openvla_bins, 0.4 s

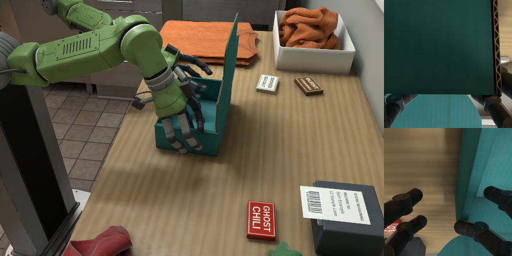R 3 20 849, 43 75 50, 17 -61 77, 68, tips 18 -36 147, 18 48 147, -18 14 135, -18 -35 147. L 28 -123 1025, 86 47 21, 15 -62 77, 65, tips 18 40 147, 18 -41 147, -18 -44 145, -18 37 147. Base. Camera 613, 0 -78 -63

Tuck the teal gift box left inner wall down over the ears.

127 111 114 128 130 124 238 128 113 127 128 142 128 128 154 118 128 113 127 129 109 117 131 117 138 231 128 145 127 128 116 127 128 117 128 128 141 128 128 128 128
